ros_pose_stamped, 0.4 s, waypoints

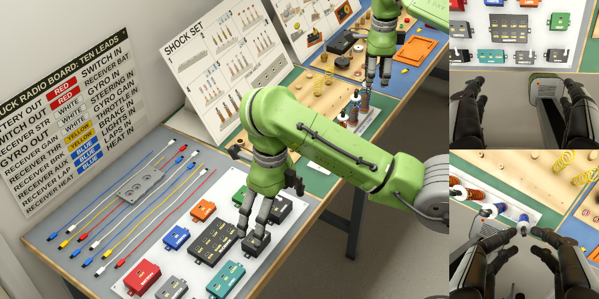R 506 -221 128, 0 0 -100, 49 -87 0, 21, tips 18 -19 147, 18 18 146, -18 19 146, -18 -19 147. L 472 311 152, 0 0 -100, 0 -100 0, 126, tips 18 74 147, 18 -74 147, -18 -74 147, -18 74 147. Base. Camera 117 815 910, 49 -54 -69, -79 -61 -8
right_pose: {position: {x: 0.5059, y: -0.2213, z: 0.1283}, orientation: {x: 0.968, y: 0.252, z: 0.001, w: 0.000}}
right_gripper: {position: 0.0212}
right_thumb: {thumb_x: 0.0181, thumb_y: -0.0188, thumb_z: 0.1467}
right_index: {index_x: 0.0184, index_y: 0.0185, index_z: 0.1465}
right_middle: {middle_x: -0.0184, middle_y: 0.0186, middle_z: 0.1462}
right_ring: {ring_x: -0.0184, ring_y: -0.0185, ring_z: 0.1465}
left_pose: {position: {x: 0.4715, y: 0.3106, z: 0.1515}, orientation: {x: 1.000, y: 0.000, z: 0.000, w: 0.001}}
left_gripper: {position: 0.1261}
left_thumb: {thumb_x: 0.0184, thumb_y: 0.0740, thumb_z: 0.1466}
left_index: {index_x: 0.0184, index_y: -0.0741, index_z: 0.1465}
left_middle: {middle_x: -0.0184, middle_y: -0.0741, middle_z: 0.1465}
left_ring: {ring_x: -0.0184, ring_y: 0.0741, ring_z: 0.1465}
base: {forward: 0.0000, left: 0.0000, turn_left: 0.000}

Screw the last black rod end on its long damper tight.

right_pose: {position: {x: 0.5057, y: -0.2209, z: 0.1280}, orientation: {x: 0.968, y: 0.252, z: 0.001, w: 0.000}}
right_gripper: {position: 0.0110}
right_thumb: {thumb_x: 0.0181, thumb_y: -0.0138, thumb_z: 0.1467}
right_index: {index_x: 0.0184, index_y: 0.0135, index_z: 0.1465}
right_middle: {middle_x: -0.0184, middle_y: 0.0146, middle_z: 0.1461}
right_ring: {ring_x: -0.0184, ring_y: -0.0135, ring_z: 0.1465}
left_pose: {position: {x: 0.4716, y: 0.3107, z: 0.1516}, orientation: {x: 1.000, y: 0.000, z: 0.001, w: 0.001}}
base: {forward: 0.0000, left: 0.0001, turn_left: 0.000}
